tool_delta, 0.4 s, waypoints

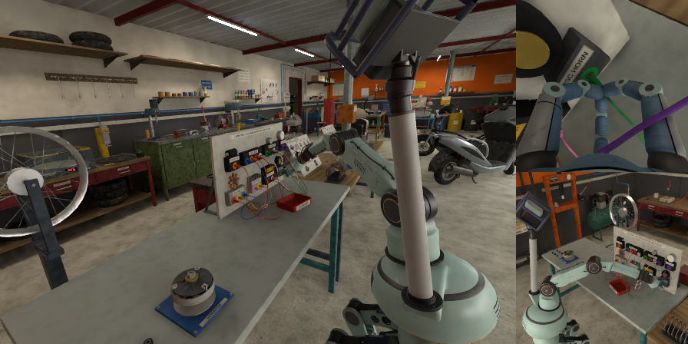R 163 450 1486, -55 67 50, 65 72 -24, 1, tips 0 -7 131, 9 4 133, -9 4 133. Base. Camera 1333, -1 28 96, 100 5 0

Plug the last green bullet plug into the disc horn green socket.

R499491510500500500499t500505497i488494491m513494490 B500500500
